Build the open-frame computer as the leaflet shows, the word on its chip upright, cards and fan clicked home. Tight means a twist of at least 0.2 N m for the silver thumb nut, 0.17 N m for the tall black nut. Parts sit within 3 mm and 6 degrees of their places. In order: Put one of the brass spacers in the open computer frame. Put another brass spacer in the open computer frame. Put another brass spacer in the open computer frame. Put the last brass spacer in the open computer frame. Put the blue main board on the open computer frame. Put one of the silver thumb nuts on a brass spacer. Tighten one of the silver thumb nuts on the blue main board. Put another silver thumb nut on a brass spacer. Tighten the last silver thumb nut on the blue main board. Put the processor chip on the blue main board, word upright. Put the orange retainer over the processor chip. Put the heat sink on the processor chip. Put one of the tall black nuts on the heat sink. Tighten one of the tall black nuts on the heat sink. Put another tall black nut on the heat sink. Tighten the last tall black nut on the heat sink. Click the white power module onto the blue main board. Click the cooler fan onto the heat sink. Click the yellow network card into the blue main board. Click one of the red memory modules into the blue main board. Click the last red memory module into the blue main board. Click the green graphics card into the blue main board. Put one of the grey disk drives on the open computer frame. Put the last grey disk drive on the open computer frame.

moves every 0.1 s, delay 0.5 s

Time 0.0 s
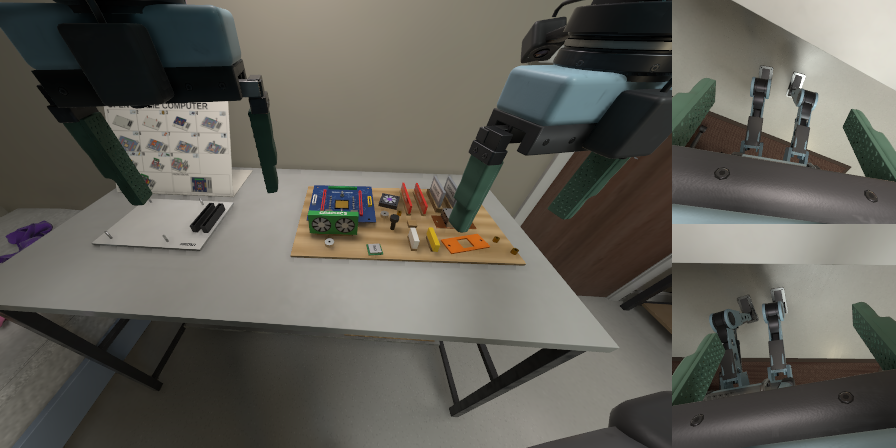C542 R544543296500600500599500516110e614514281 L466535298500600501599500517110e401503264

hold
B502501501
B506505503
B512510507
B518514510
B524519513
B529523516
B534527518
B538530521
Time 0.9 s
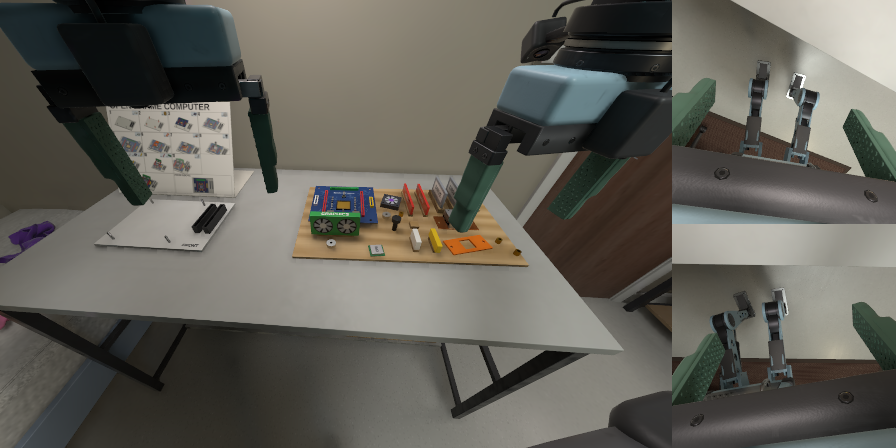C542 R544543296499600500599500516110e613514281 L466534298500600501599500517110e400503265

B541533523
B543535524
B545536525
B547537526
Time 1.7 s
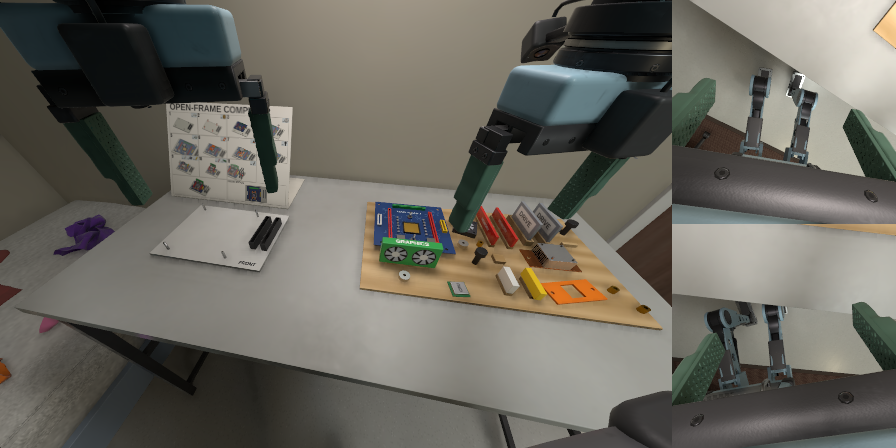C542 R544543296500600500599500516110e614514281 L466535298500600501599500517110e400503264

B541533523
B538530522
B534528519
B530524516
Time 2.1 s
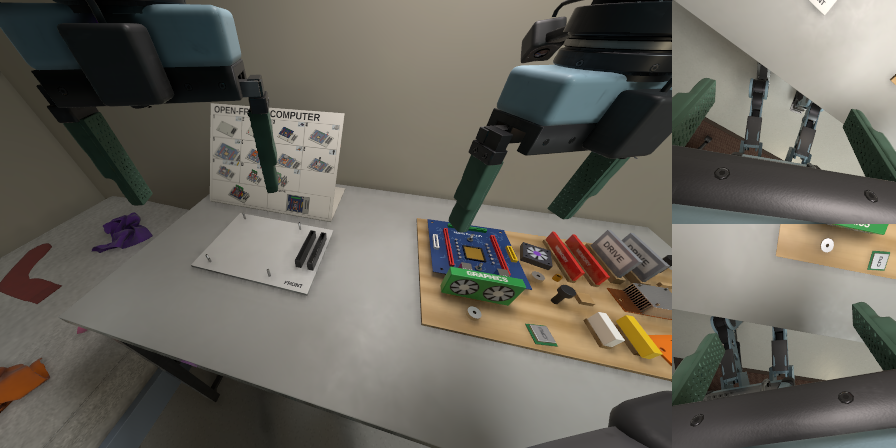C542 R544543296500600500599500516110e614514281 L466535298500600501599500517110e401503264

B525520514
B520515511
B514511508
B508506504
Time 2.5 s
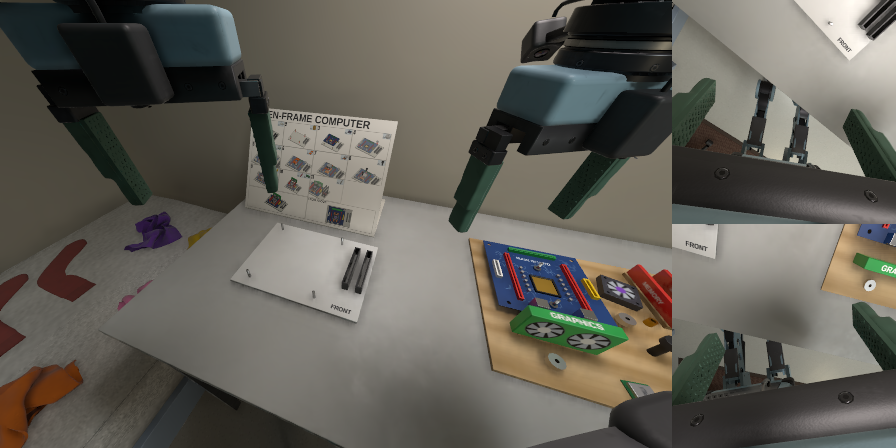C542 R544543296500600500599500516110e614514280 L466535298500600501599500517110e401503264

hold
hold
R502492500500498500500 L491501495 B500500500
R503485503500495500500 L477504492
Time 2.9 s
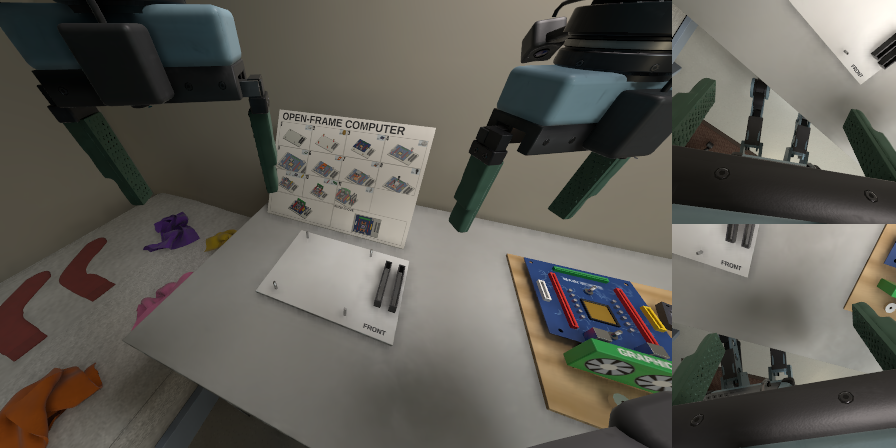C542 R544543296500600500599500516110e614514280 L466535298500600501599500517110e401503264

R511487514500490500500 L463507488
R523494525500486500500 L455510485e461513477
R534505532500485500500 L454513483e460515473
R538513534500485500460 L454516483e462518472
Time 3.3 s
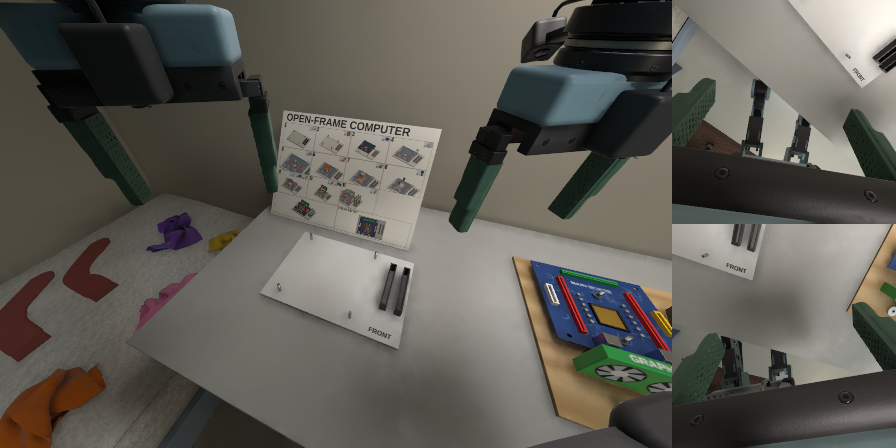C542 R544542296500600500599500517110e613514281 L464535297500600501599500517110e398504264

R540518534500484500460 L454518484e464521471
R541520533501484500460 L454520484e467523470
R542520530501484499460 L456522484e470524468
R544520528500484499460 L457524484e472526466
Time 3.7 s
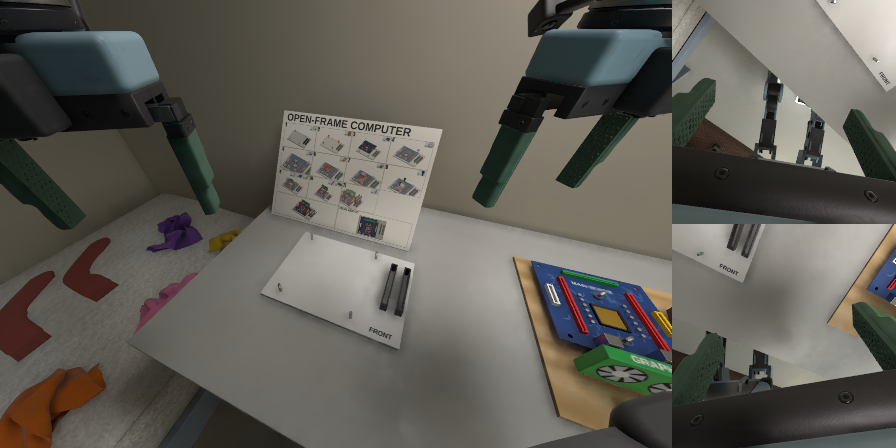C542 R553539306499600500594501535110e617518280 L446539291500600501599500517110e383509255

R546520525500484500460 L457525484e475528465
R547520522501484500470 L458526485e478526462
R549519517501484499500 L460528486
R550519513501484499500 L460530486
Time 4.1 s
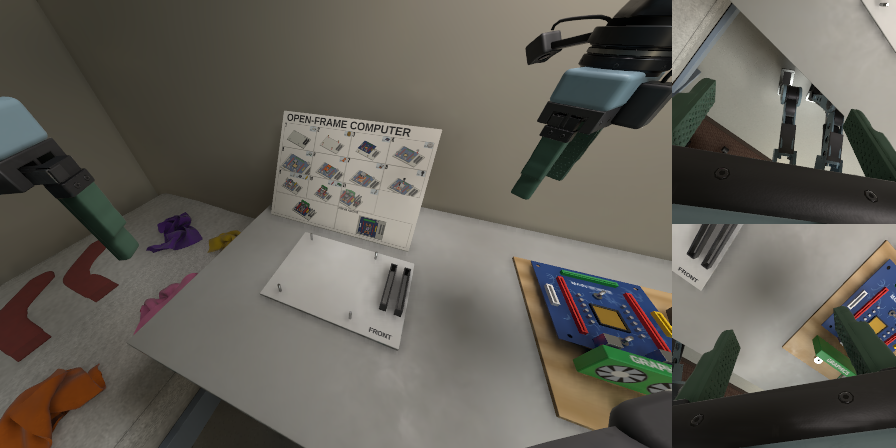C542 R571547320499600500583501556067e624527277 L426548284500600501599500517110e368519241

R551519507501484500500 L461532486499500500500
R551520502500484500500 L462532486
R551520495500484499500 L463533486
R550519489501484499500 L463534487
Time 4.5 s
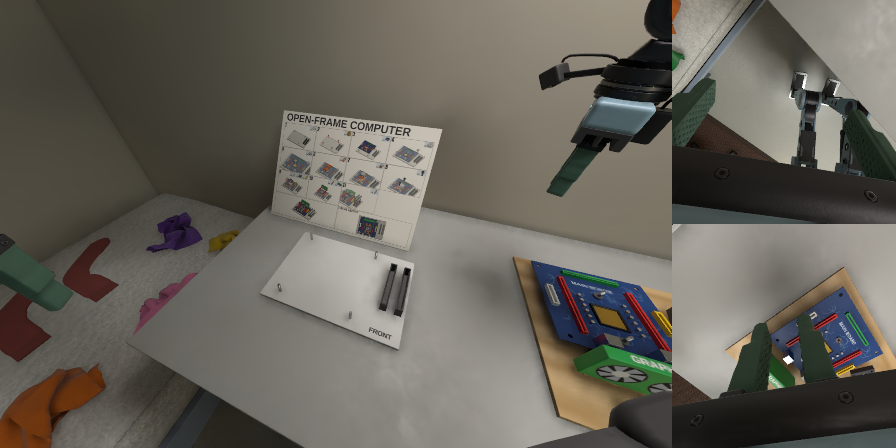C542 R592556329499600500567501574023e630534271 L408560277500600501599500517110e358531225

R548519483501484500500 L463535487
R547519478500484500500 L465534488
R544519473500484500500 L473529490
R541519470500484500500 L481521493
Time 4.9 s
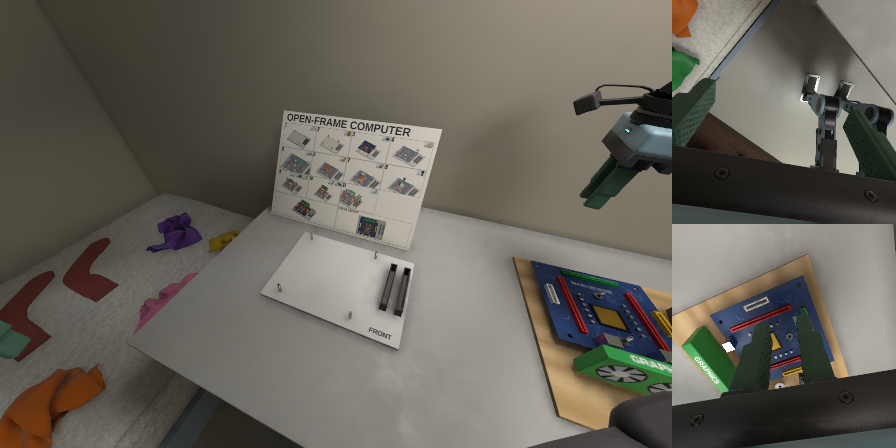C542 R614564329500600500547500588023e636540263 L391574271500600500599500517110e354542208

R539519466500484499500 L490510496
R537519464500484499500e507515462 Le500500498
R535520462500484500500 L500500500
R533520461500484500500
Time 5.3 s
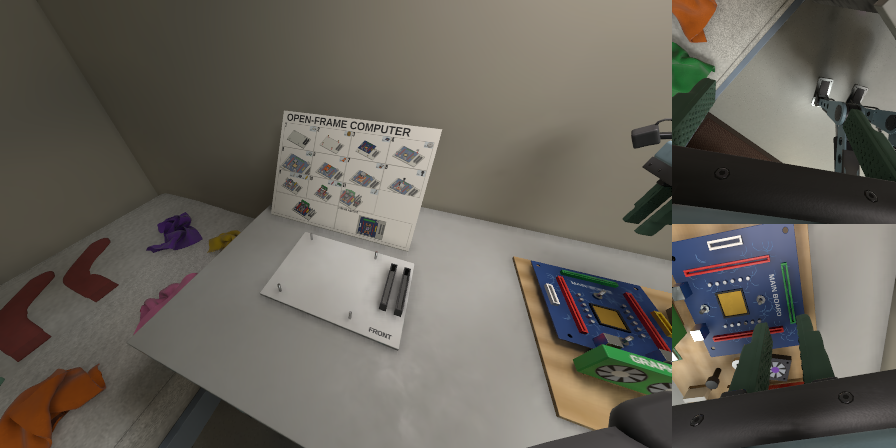C542 R635573320499600500525500597023e642545249 L376589266500600500599500517110e355548194

R530521459500484500500e501503458 Le500499500
R528521460500484500500e500499458
R524522464500484500500e497499464
R519523470500484500500e496503471 Le500502501
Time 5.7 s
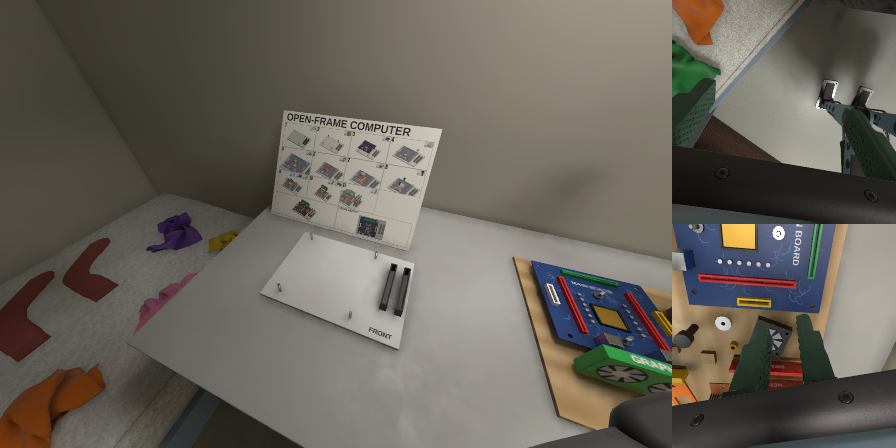C542 R651581304500600500501500600023e645551232 L374591265500600500599500517110e355548192

R512524479500485500500
R507522488500488500500
R503517495500493500500
R501513499
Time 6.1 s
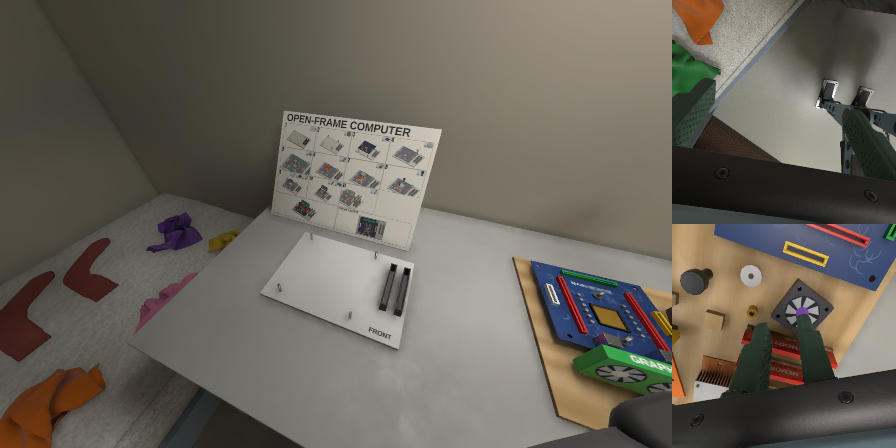C542 R663591287500600500477500597023e644552215 L374592265500600500599500517110e355548192

R500508500
R500503500
R500501500
hold
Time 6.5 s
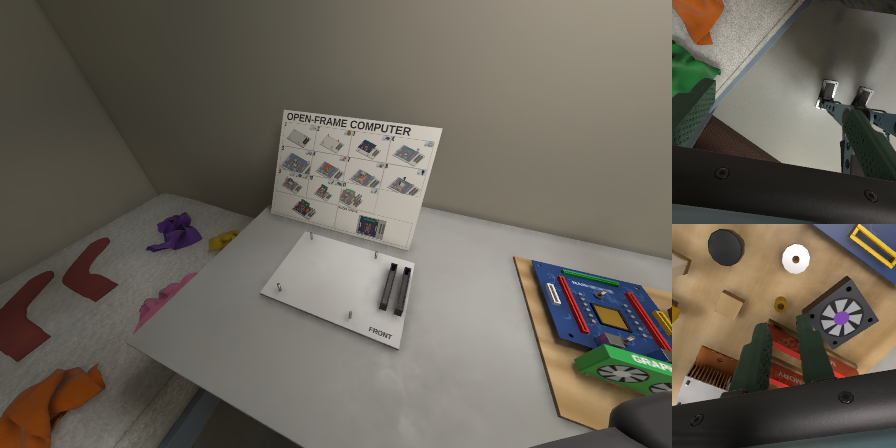C542 R667600280499600500460499592023e643552208 L374591265500600500599500517110e355548192

hold
R498500499500495500500
R497501498500491500500
R497506497500492500500
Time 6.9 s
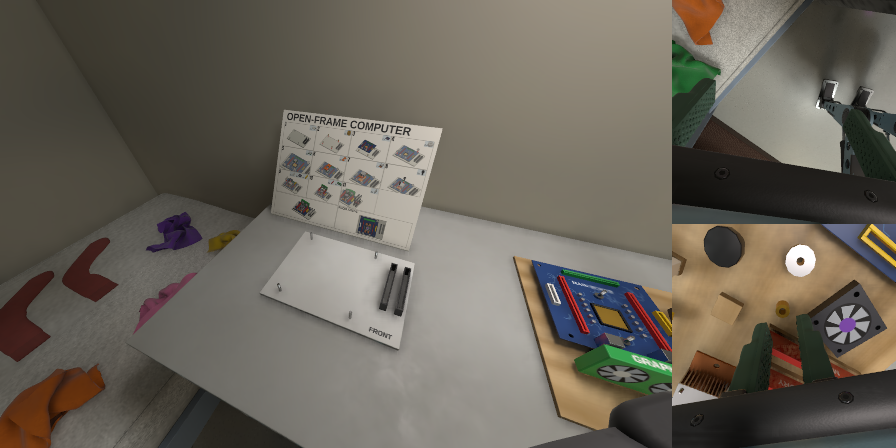C542 R667602280499600500460500592023e643553208 L374591265500600500599500517110e355548192

R497512498500494500500
R499516499500496500500
R500517499500497500500
R500516499
R500512500
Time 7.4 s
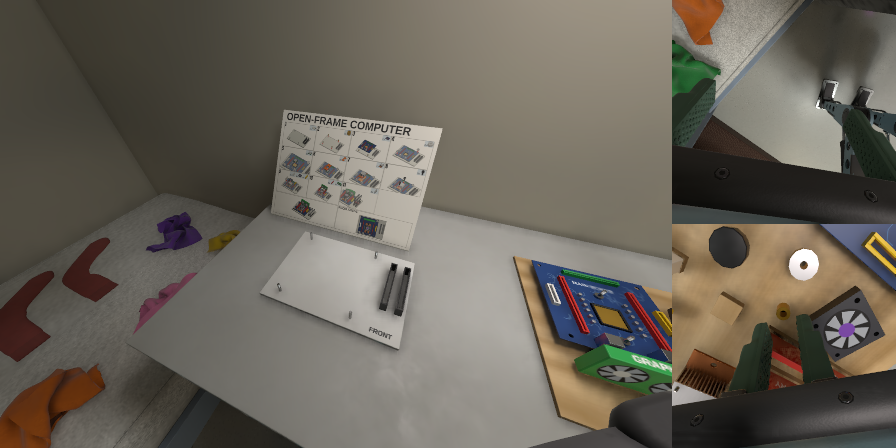C542 R666602280500600500453500588023e643552207 L374591265500600500599500517110e355548192

R500506500
hold
hold
R500500500500500500487
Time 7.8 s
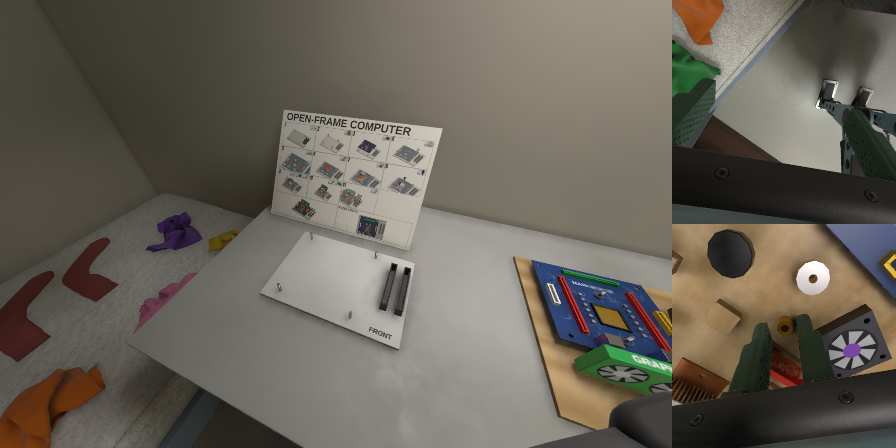C542 R665609279499600500447500585023e643553207 L374591265500600500599500517110e355548192

Re501504500
hold
hold
hold
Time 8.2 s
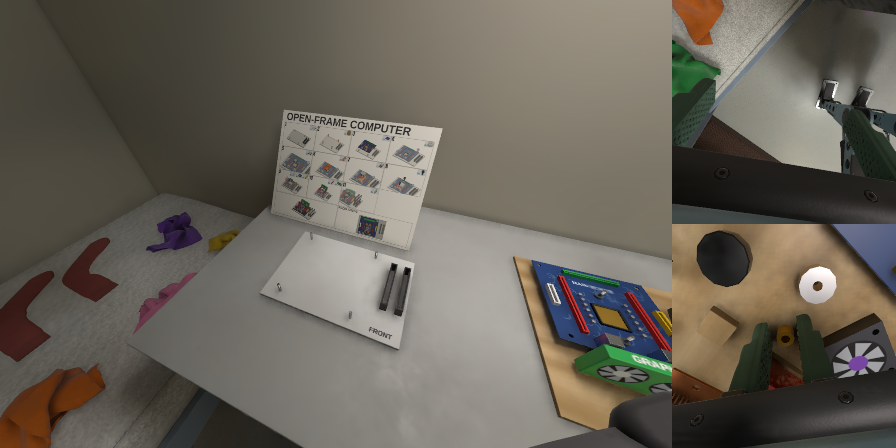C542 R665612279499600500447500585023e643553207 L374591265500600500599500517110e355548192

hold
R500491500
R500481500
R499471500
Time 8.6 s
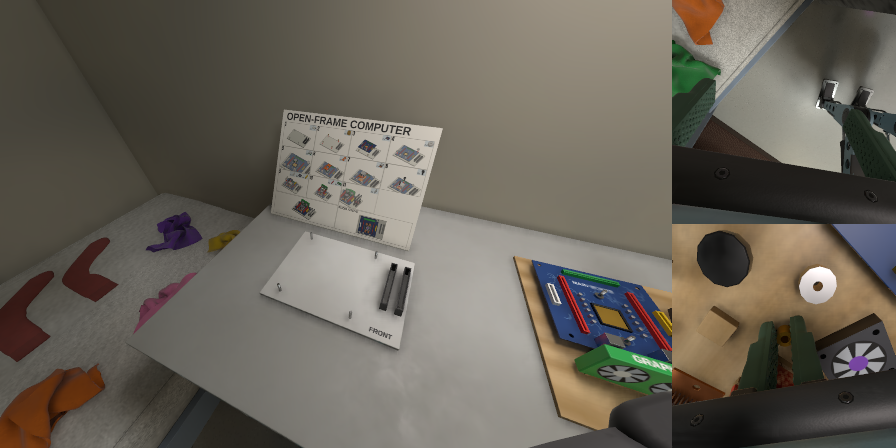C542 R665612279499600500447500585013e643553207 L374591265500600500599500517110e355548192

R496465502500501500500
R480468507e501499504
R463476512e501501506
R453486516500501500500e502499509
R449494517e503500515
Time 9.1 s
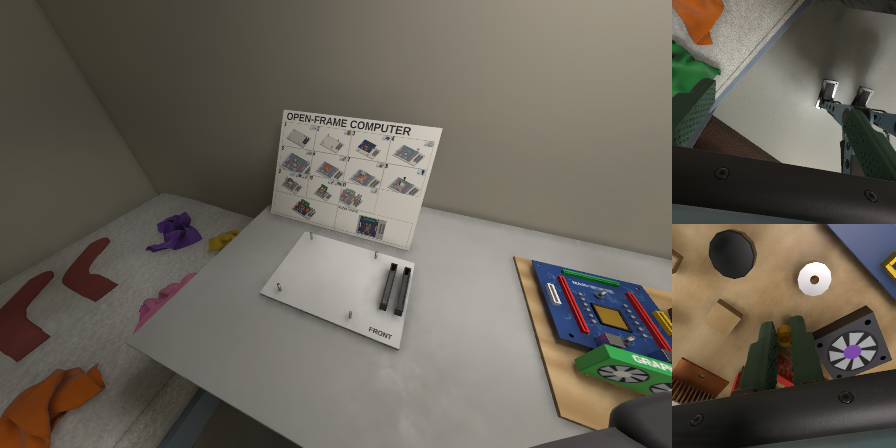C542 R665604279500600500447500585013e643552206 L374591265500600500599500517110e355548192

R448498517499501500500
R449500517499501500500
R448500517500501501500
R448500518500502501500
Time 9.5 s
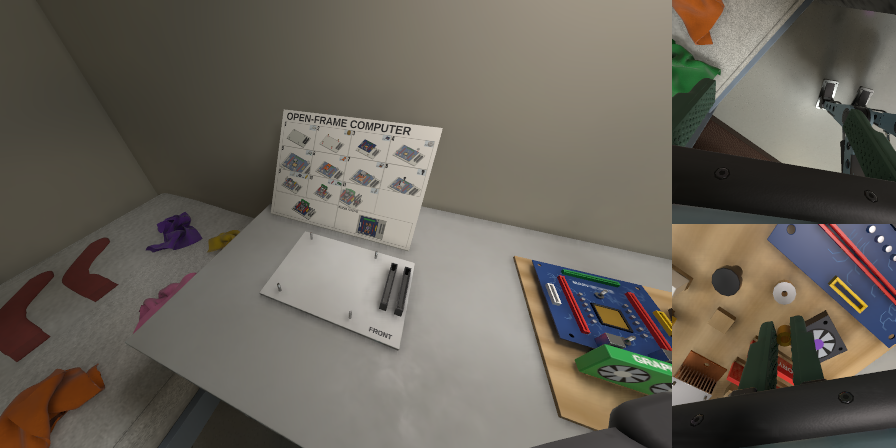C542 R652593284500600501449500586013e643551209 L374591265500600500599500517110e355548192

R448500518e502498534
R449500518e499498537
R449500518501501501500e497496540
R449499518
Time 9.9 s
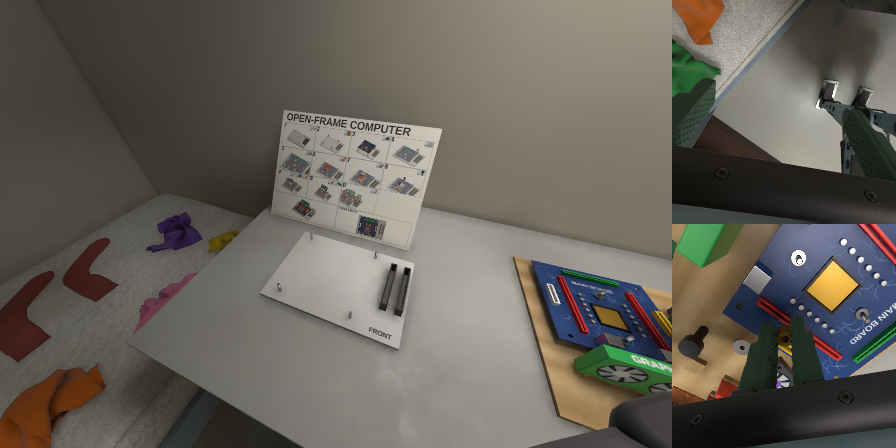C542 R629593292500600500450500587013e645550218 L374591265500600500599500517110e355548192

R449499518500501500500
R449500519500502500500
R449500519
R449500519
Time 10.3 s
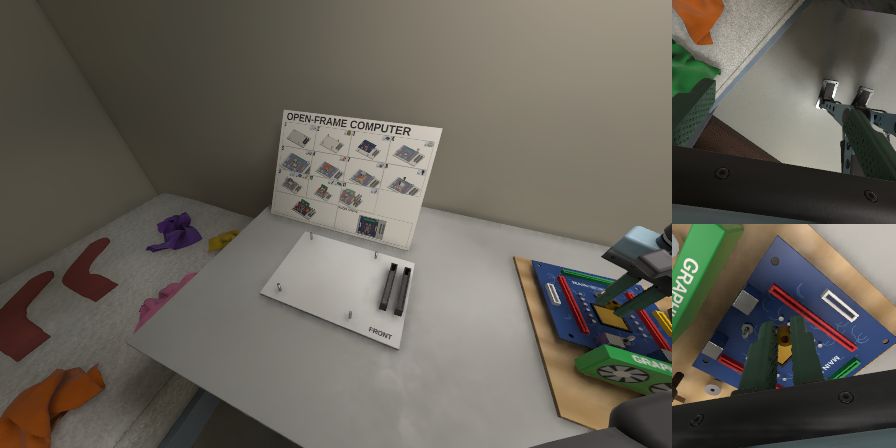C542 R607593300500600500452500588013e645549234 L374591265500600500599500517110e355548192

R449500519500501500500e476492550
R449500519500502500500
R449499520
R449500519500501501500
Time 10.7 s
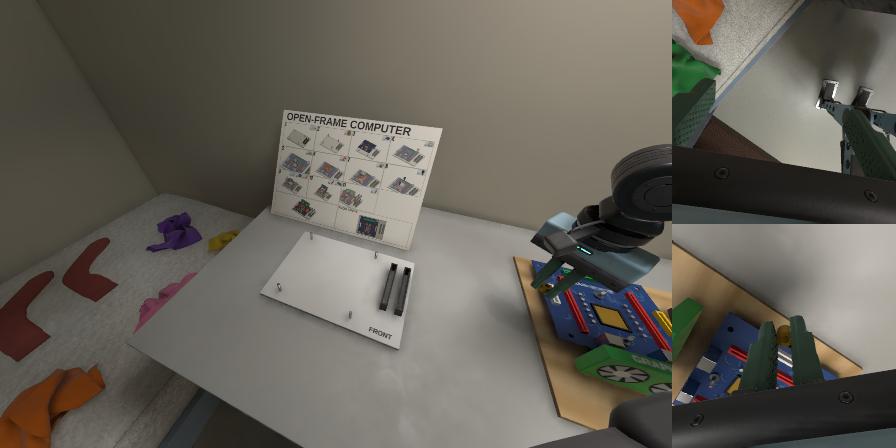C542 R584592308500600500453500589013e639547256 L374591265500600500599500517110e355548192

R450500520
R450500520500501500500e459495537
R450499521e457493533
R450499521501501500500
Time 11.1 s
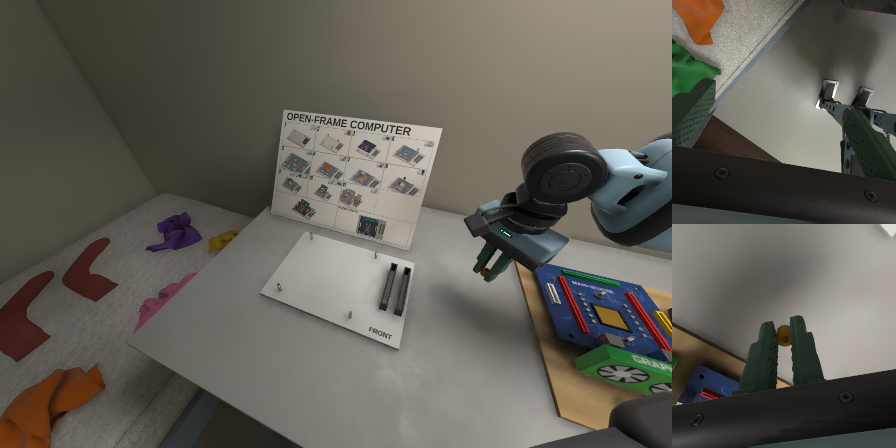C542 R562592317500600500455500589013e627544278 L374591265500600500599500517110e355548192

R451500521501502501500
R452501521
R451499523
R451500523501501500500e449496516
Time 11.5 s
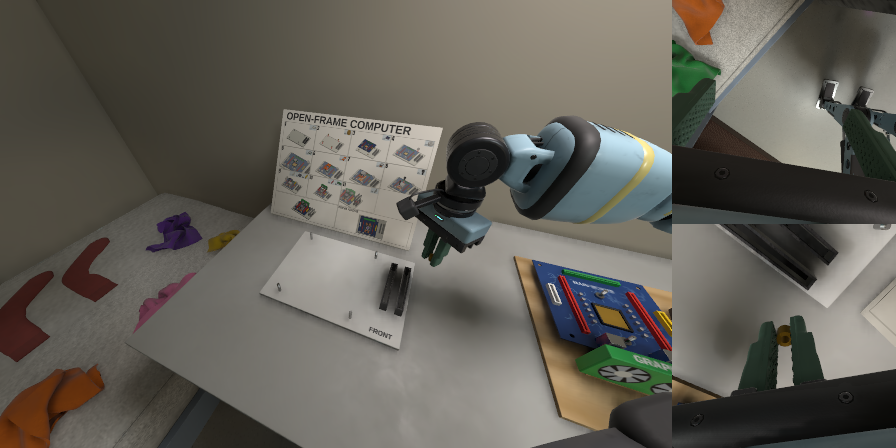C542 R540592326501600499456501590013e609542294 L374591265500600500599500517110e355548192

R452500524
R453499525501501500500
R454500526500501500500
R456502526500501500500
